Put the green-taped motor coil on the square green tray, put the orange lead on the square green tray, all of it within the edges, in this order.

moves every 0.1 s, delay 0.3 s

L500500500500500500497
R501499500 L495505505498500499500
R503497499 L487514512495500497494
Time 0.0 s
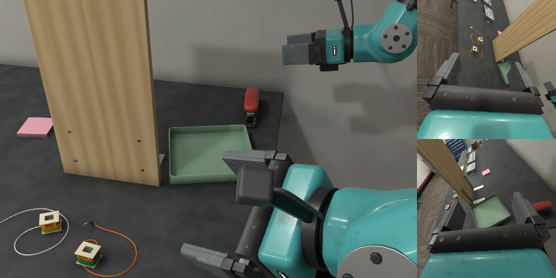C534 R536586463404518521525518595094 L497574332421532553538457582094

R506494498 L479523519492499494500
R509490498 L473529524489499492494
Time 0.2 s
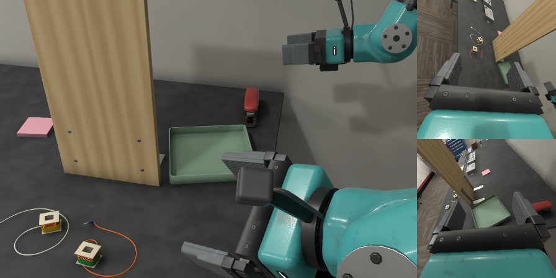C534 R536585463404518521525518595094 L497574333421532552537457582091

R512487498 L470532528488500492500
R514485497 L468534530487500492494
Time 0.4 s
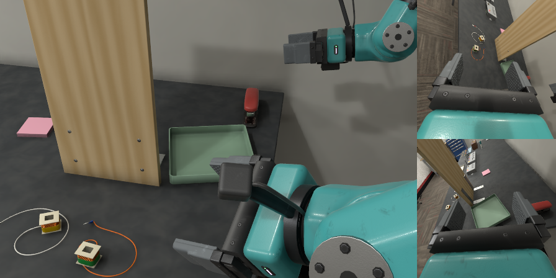C534 R537585463404518521525518595094 L493578336422537551536460584085

R516483496 L470534529487499492500
R518481497 L469534529487499492495
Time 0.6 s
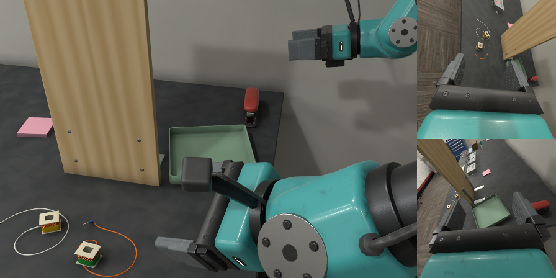C534 R539582462404518521525518595094 L487585341424546547533465588079

R518480496 L469533528488499493500
R518480496 L468533528488499493494
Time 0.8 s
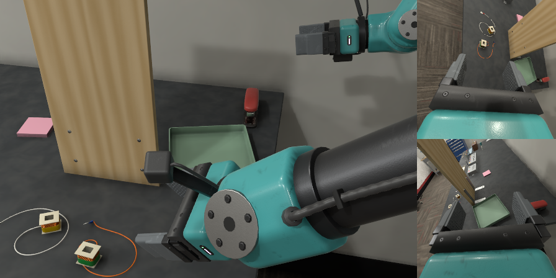C534 R543579462404518522525518595094 L480592348427555542531472591073

R518481496 L468533528488500492500
R517482497 L468533529488500492500
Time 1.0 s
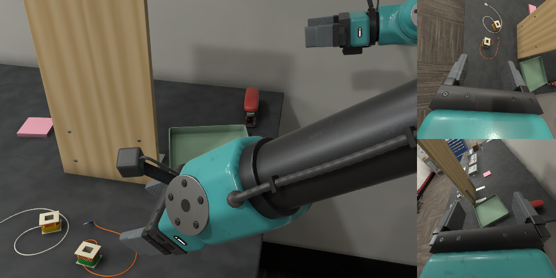C534 R546576461404518522525518595094 L475598353430561537530477593068

R515484497 L469532527489499493500
R513486497 L470530527491499494500
